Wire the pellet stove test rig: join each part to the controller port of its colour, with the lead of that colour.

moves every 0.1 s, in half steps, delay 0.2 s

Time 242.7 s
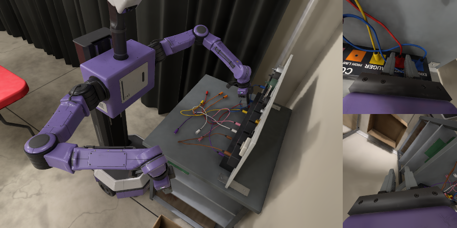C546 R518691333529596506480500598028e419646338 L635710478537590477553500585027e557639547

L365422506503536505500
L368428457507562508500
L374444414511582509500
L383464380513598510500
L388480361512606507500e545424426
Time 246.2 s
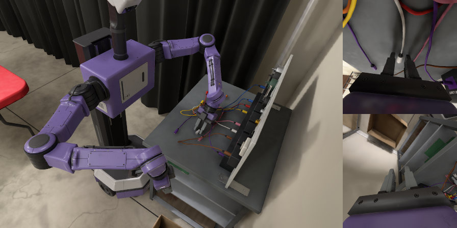C546 R517691334529596506480500598028e419646338 L559719427472590468574499433027e566641523

hold
hold
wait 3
L498472499
L498444499
L500404500
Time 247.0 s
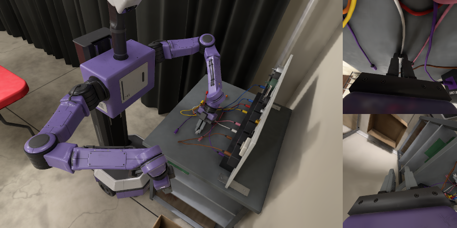C546 R517691334529596506480500598028e419646338 L559719427472590468574499433012e566641523

L500380500
L500378500
L499394502e487464510
L499422502e491476508
L500448500
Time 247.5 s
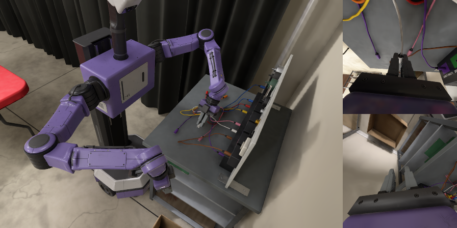C546 R517691334529596506480500598028e419646338 L559703427472590468574499433012e563634526

L500468500
L500482500
hold
hold
hold
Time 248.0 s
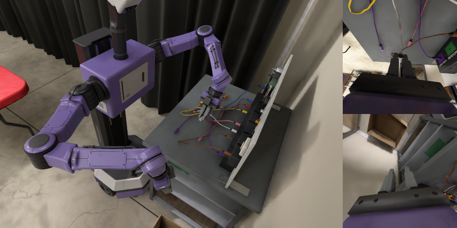C546 R518691334529596506480500598028e419646338 L559692427472590468574499433012e562631527

hold
hold
L496526505
L491556508499500502500
L486592514
L486612517
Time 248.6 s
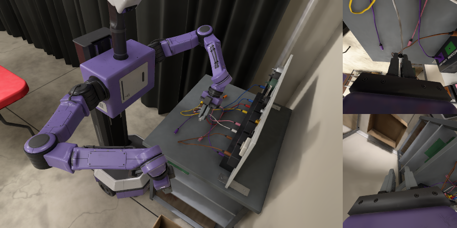C546 R517691334529596506480500598028e419646338 L559693427472590468574499433012e562631527

L488614516502500501500e513546500
L493604512
L495578506
L498554503
L499532502
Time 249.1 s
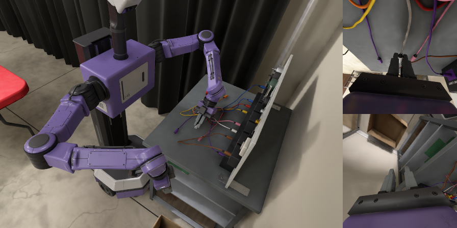C546 R517691334529596506480500598028e418646338 L557713430471590468574501433012e564638527

L500518500
hold
hold
hold
hold
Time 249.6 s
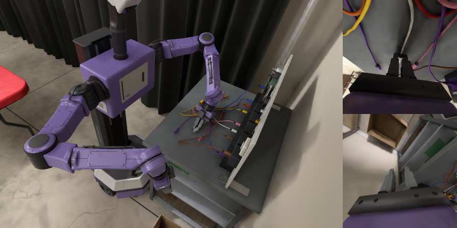C546 R517691334529596506480500598028e418646338 L557719430471590468574500433012e565641526

L500500500500500500515
hold
hold
hold
L500484503500498500500
L504458508500496500500
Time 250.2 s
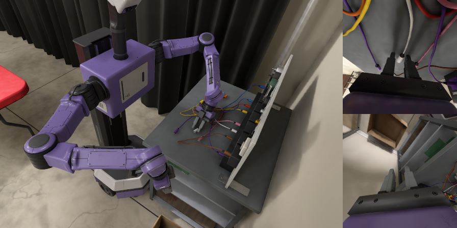C546 R517691334529596506480500598028e419646338 L557719430471590468574500433027e565641526

L514428524501480498500
L532406550504456498500
L554404580508426499500e454468607
L575418612513398500500e440488634
L590442632514378501500
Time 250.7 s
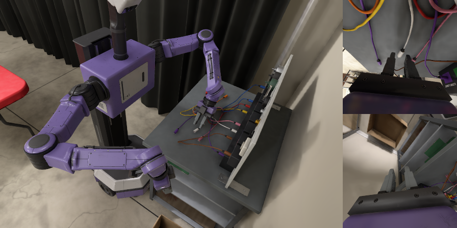C546 R518691333529596506480500598028e419646338 L559711433474591467579500439027e563637531

L598464644516364502500
L603478644515358504500
L603486640513354506500
L602490636512352504500
L598490634509352505500
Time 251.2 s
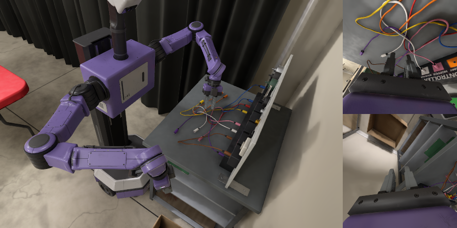C546 R518691334529596506480500598028e419646338 L575699456501594465599503510027e551638555

L593488631507350501500
L584486630504350498500
L575484631503350492500
L565484630504350488500
L555490630505352484500
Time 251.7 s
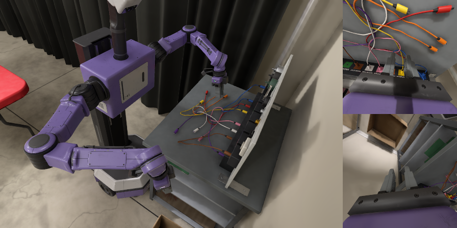C546 R517691334529596506480500598028e419646338 L594696483526595486540503592027e543650567

L548500627509356482500
L538520614511372483500
L527540592511398486500
L518550565509430489500
L509548540508458493500
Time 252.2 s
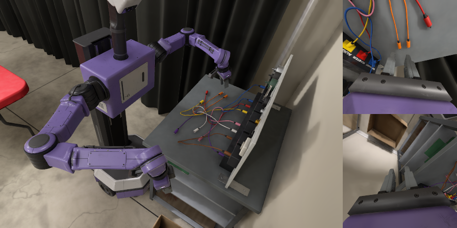C546 R517691334529596506480500598028e419646338 L604695504534593515458501591027e542652568

L505534519
L501522508
hold
L499506502
hold
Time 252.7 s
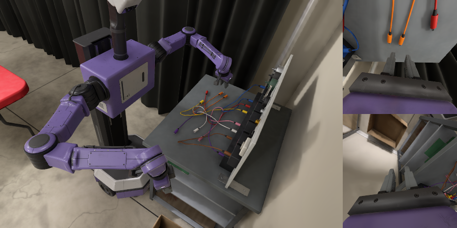C546 R518691334529596506480500598028e419646338 L606703513531590530431499573027e543651567

hold
L500500500
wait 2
L497520495498504499500
L492542491498510499500
L489566489497514500500
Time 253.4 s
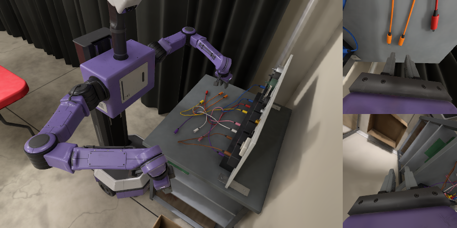C546 R517691334529596506480500598028e419646338 L606704513531590530431499573027e543651567

L487576487497516500500
L490568490
L494554495
L497534498
L500520500
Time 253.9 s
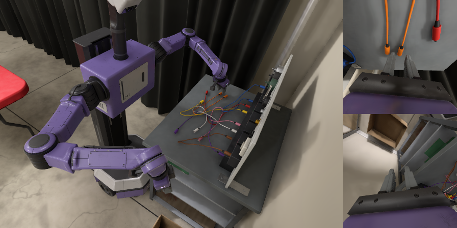C546 R518691334529596506480500598028e419646338 L604716511533591526437500578027e543654567

L500510500
hold
hold
L500500500500500500473
hold
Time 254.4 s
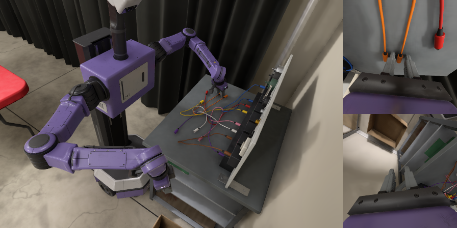C546 R517691334529596506480500598028e419646338 L604719511533591526438501578027e543654567

hold
hold
hold
hold
L500472497500502500500
L501440493500504500500
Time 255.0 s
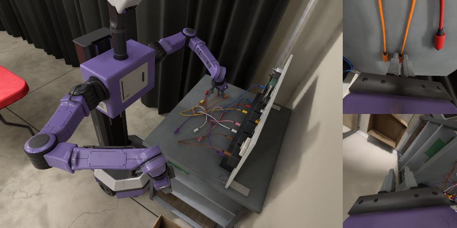C546 R517691334529596506480500598028e419646338 L604719511533591526438501578012e543654567

L504400475500516500500
L510378452500532500500
L515398407500562500500e525444474
L520434365500590500500e536426457
L514476330500614500500
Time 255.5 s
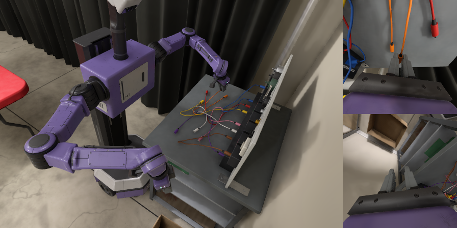C546 R517691334529596506480500598028e419646338 L605705507536591522445501584012e543653567

L510502312500628500500
L503520309498632499500
L504532317498628499500
L514544350497602498500
L527550389497570498500
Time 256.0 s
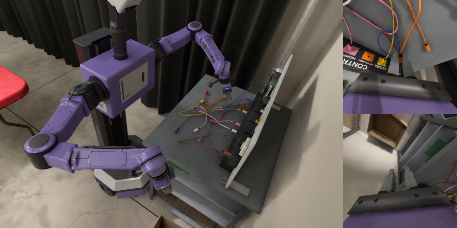C546 R517691334529596506480500598028e419646338 L607701476541591494515499599012e551639556

L530546429497538498500
L527538460e521508463
L518524481498508499500
L512514491
hold
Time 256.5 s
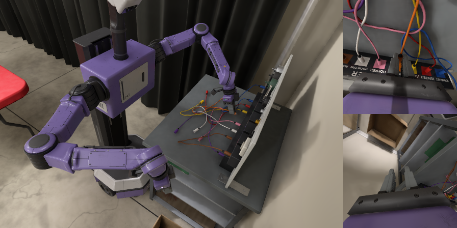C546 R518691333529596506480500598028e419646338 L611709457536590478552500586012e558635543

hold
hold
hold
L519502489
L536504477
L546502470
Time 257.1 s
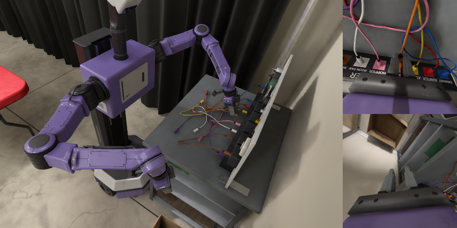C546 R517691334529596506480500598028e419646338 L612711456536590477553500585012e559636542

L546502470
L540500475
L535500479
L530500481498500496500
L528500484
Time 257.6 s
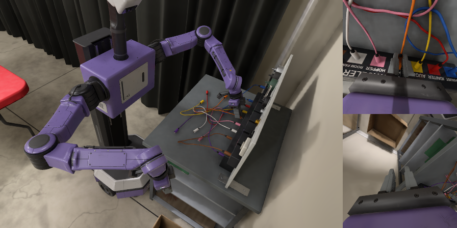C546 R518691333529596506480500598028e419646338 L620711452536591478553500585012e562635533

L528500484497500495500
L526500487
R502502497 L523502487
L523502487497500495500
hold
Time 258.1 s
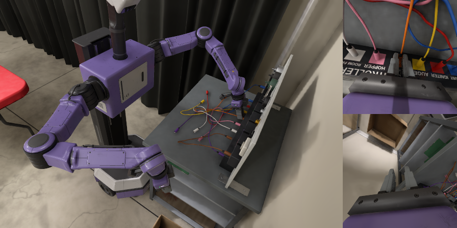C546 R517690334529595506480500598028e419646338 L622711451536591478553500585012e562635531

hold
hold
R507506495 L509500495497500495500
L499500502497500498500e496504518
L496500502498500499500e495502519
R504504498 L495500503e496506518
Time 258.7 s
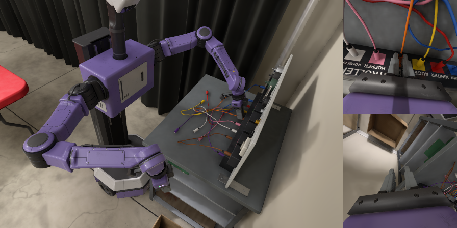C546 R517690334529595506480500598028e418646338 L622711451535591478553500585012e563635531

R502500501 Le499504507
hold
hold
L496500502
L496500502500500500515
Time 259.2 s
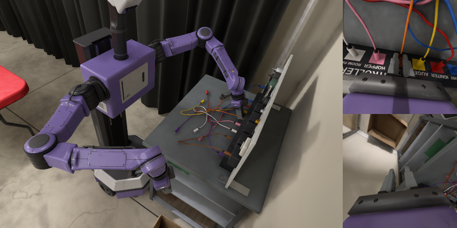C546 R517691333529596506480500598028e418646338 L622711451536591477553500585012e562636533

hold
hold
hold
L497496500
L488478509500498500500
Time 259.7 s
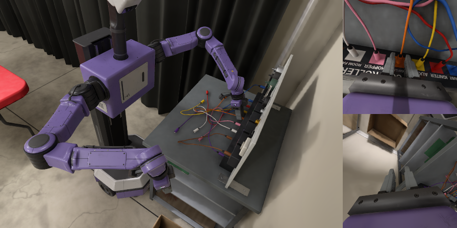C546 R517691334529596506480500598028e418646338 L621711451536590477553500585027e562636533

L474456523502494501500
L463426547502478504500
L456410572503458505500
L468416602505424509500e465466551
L483436624507394511500e467464538
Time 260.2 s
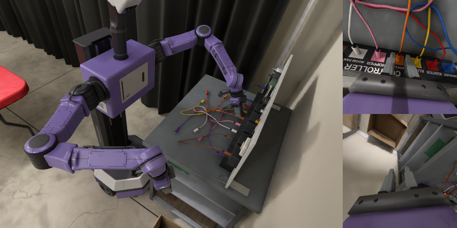C546 R518691334529596506480500598028e419646338 L619706454536591479550500586027e560634537

L499458644505372509500e472470529
L503474655503362505500e473470525
L498476664503360500500e469472529
L491476663503360492500e469472529
L485496651505370491500e474478523
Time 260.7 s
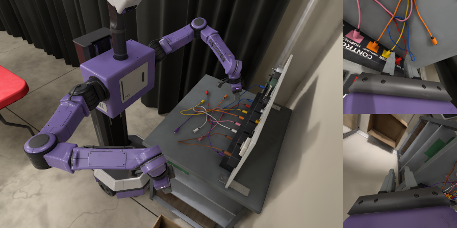C546 R517691334529596506480500598028e419646338 L615694476536593505490499599027e554628545

L484526630507386491500e484488513
L487554594506418492500e498500503
L493568558507448495500e507506495
L495560529e511510493
L497546513503488500500
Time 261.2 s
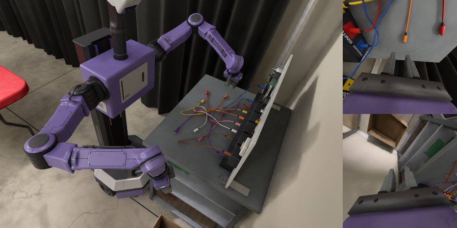C546 R517691334529596506480500598028e419646338 L613695503525591532421500562027e550625550

L499528504
L499516502
hold
hold
hold
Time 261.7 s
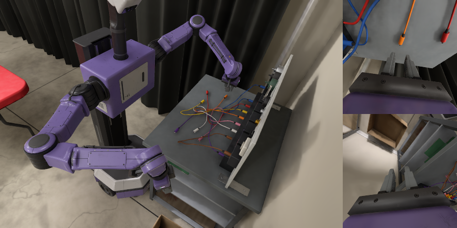C546 R517691334529596506480500598028e419646338 L613704506522590537415500552027e551626548

L500500500
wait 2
L498520493498506499500
L494542488498512499500
L491564483498516499500
L491574483500516500500e516526492
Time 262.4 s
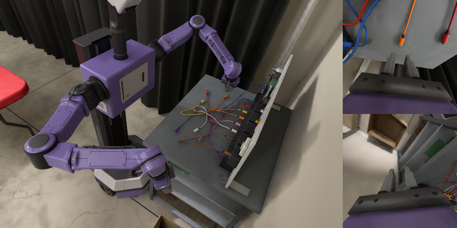C546 R517691334529596506480500598028e419646338 L612705506522591536415500553027e552626548

L493566487500512500500
L496552492
L497534498
L498520499
hold
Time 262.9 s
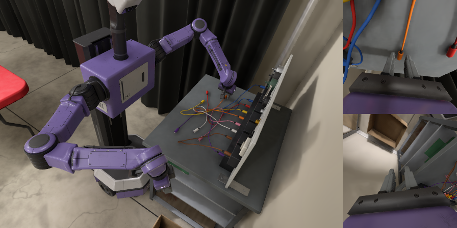C546 R518691334529596506480500598028e419646338 L611718503525591534420500560027e554631547

L500504500
hold
L500500500500500500473
hold
hold
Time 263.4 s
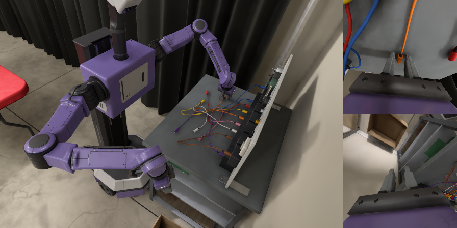C546 R517691334529596506480500598028e419646338 L611719503526591534420500560027e555631546

hold
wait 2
L501470498500502500500
L499438494500504500500
L498394483498510499500e475474521
L494368465498522499500e474468517
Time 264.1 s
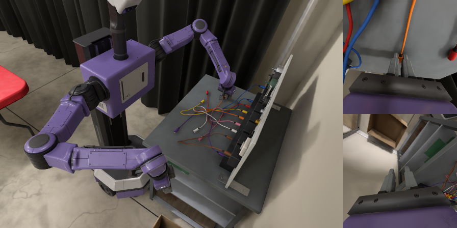C546 R518691334529596506480500598028e419646338 L611718503526591534420500560012e555631546

L492364430497542500500e479466507
L487376393499564502500e490464487
L480406357499584502500e503468467
L473432334499596502500e514474453
L466446323499600502500e519478444
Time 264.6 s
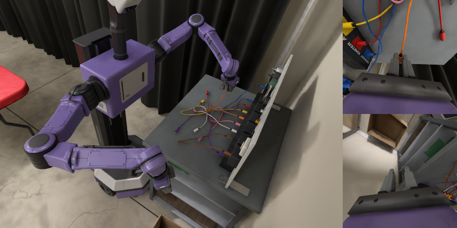C546 R517690334529596506480500598028e419646338 L610695492533591526436501577012e551625549

L460450318499600502500e520478436
R500500500 L453450320500600500500e519480431
L449450320500598500500e519482428
L446454320500598497500e521490425
L451462324498596496500
